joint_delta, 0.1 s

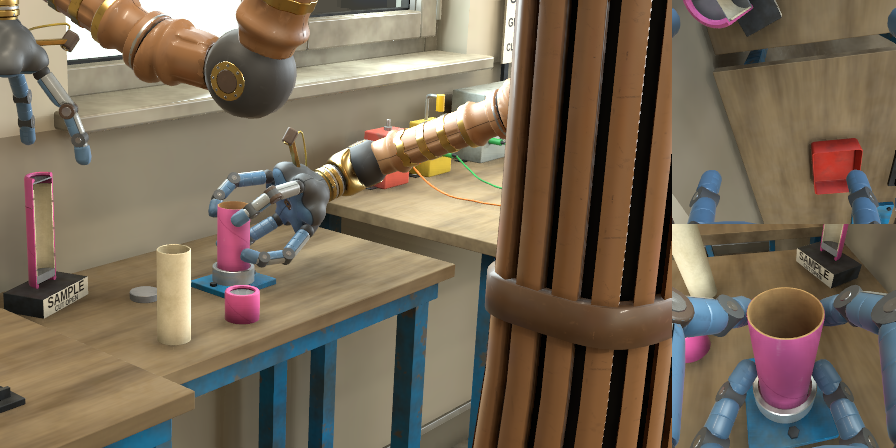R joints 60 16 -82 61 101 -64 24, 571 6 92, 14 95 -28, 68 -30 -67, 69, tips 0 -43 178, 44 2 178, 4 46 178, -45 -3 178. L joints 0 19 16 97 -6 -115 23, 644 367 261, 0 0 -100, -76 -65 0, 195, tips 0 110 179, 110 0 179, 0 -110 179, -110 0 179. Torso joints 597. Camera -713 1160 602, 65 -71 -28, -73 -68 3

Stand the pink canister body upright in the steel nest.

R500500500500500500500505t500497500i503499500m499503500r498501500
